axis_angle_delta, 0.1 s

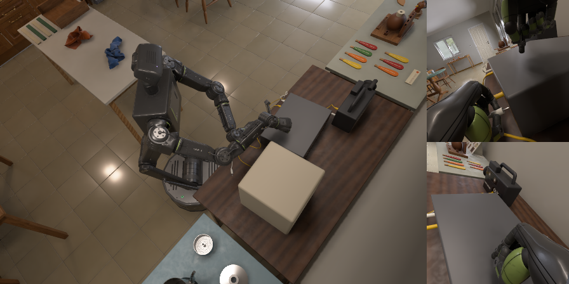R 654 -15 127, -1 24 -97, 100 3 0, 0, tips 21 44 80, 17 48 124, 6 44 75, -10 41 66, -22 39 60. L 534 9 29, 46 7 -89, -56 -75 -35, 0, tips 14 -36 105, 19 -56 109, 7 -45 63, -10 -44 55, -22 -42 50. Base. Camera 445 -843 1501, -12 48 -87, 99 -1 -14

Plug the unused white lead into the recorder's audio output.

right position: 0.0 0.0 0.0; rotation: 0.09 0.60 -0.79 0.2; thumb: 0.0 0.0 0.0; index: 0.0 0.0 0.0; middle: 0.0 0.0 0.0; ring: 0.0 0.0 0.0; little: 0.0 0.0 0.1
left position: 0.0 0.0 0.0; rotation: -0.41 -0.66 -0.64 0.2; thumb: 0.5 -1.9 -1.3; index: 0.4 1.8 -1.3; middle: 0.0 0.0 0.0; ring: 0.0 0.0 -0.1; little: 0.0 0.0 0.0
base: 0.0 0.0 0.0
